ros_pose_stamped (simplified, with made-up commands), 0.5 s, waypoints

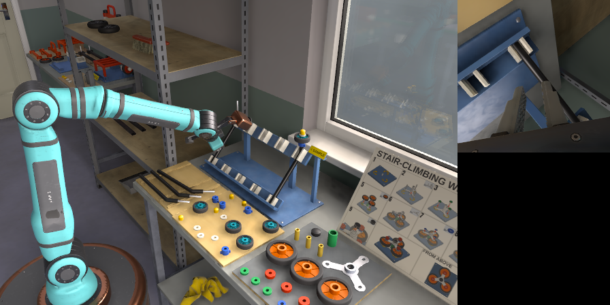R 197 649 131, -34 58 -74, -82 20 53, 23. Base. Camera 1237 -387 924, -60 63 -49, 74 68 -2
pose: {position: {x: 0.1971, y: 0.6492, z: 0.1308}, orientation: {x: -0.521, y: 0.775, z: 0.358, w: 0.022}}
gripper: {position: 0.0225}
base: {forward: 0.0000, left: 0.0000, turn_left: 0.000}

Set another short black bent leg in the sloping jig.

pose: {position: {x: 0.1855, y: 0.5913, z: 0.1029}, orientation: {x: -0.358, y: 0.926, z: 0.114, w: 0.039}}
base: {forward: 0.0002, left: 0.0001, turn_left: 0.000}
